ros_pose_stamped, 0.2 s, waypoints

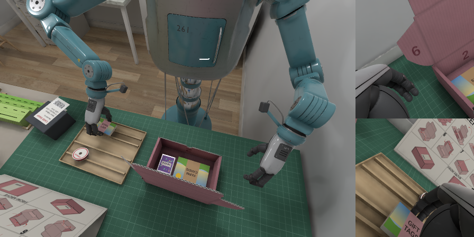R 432 -306 58, 0 0 -100, 97 -24 0, 46, tips 15 16 124, 21 77 125, 4 77 125. L 519 230 130, -3 -24 -97, -99 14 0, 59, tips 15 -9 124, 21 -84 125, 4 -84 125. Base. Camera 688 26 630, -51 -7 -86, -16 99 1
right_pose: {position: {x: 0.4324, y: -0.3061, z: 0.0576}, orientation: {x: -0.789, y: -0.615, z: -0.002, w: 0.002}}
right_gripper: {position: 0.0457}
right_thumb: {thumb_x: 0.0149, thumb_y: 0.0164, thumb_z: 0.1243}
right_index: {index_x: 0.0211, index_y: 0.0768, index_z: 0.1252}
right_middle: {middle_x: 0.0038, middle_y: 0.0772, middle_z: 0.1252}
left_pose: {position: {x: 0.5189, y: 0.2304, z: 0.1297}, orientation: {x: 0.649, y: -0.751, z: 0.079, w: 0.091}}
left_gripper: {position: 0.0594}
left_thumb: {thumb_x: 0.0152, thumb_y: -0.0095, thumb_z: 0.1244}
left_index: {index_x: 0.0207, index_y: -0.0838, index_z: 0.1250}
left_middle: {middle_x: 0.0039, middle_y: -0.0839, middle_z: 0.1255}
base: {forward: 0.0000, left: 0.0000, turn_left: 0.000}

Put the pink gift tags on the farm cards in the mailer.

right_pose: {position: {x: 0.4326, y: -0.3055, z: 0.0740}, orientation: {x: -0.789, y: -0.615, z: -0.001, w: 0.002}}
right_gripper: {position: 0.0308}
right_thumb: {thumb_x: 0.0159, thumb_y: 0.0269, thumb_z: 0.1226}
right_index: {index_x: 0.0211, index_y: 0.0705, index_z: 0.1244}
right_middle: {middle_x: 0.0038, middle_y: 0.0740, middle_z: 0.1245}
left_gripper: {position: 0.0598}
left_thumb: {thumb_x: 0.0152, thumb_y: -0.0092, thumb_z: 0.1244}
left_index: {index_x: 0.0206, index_y: -0.0840, index_z: 0.1250}
left_middle: {middle_x: 0.0040, middle_y: -0.0841, middle_z: 0.1255}
base: {forward: -0.0001, left: 0.0000, turn_left: 0.000}
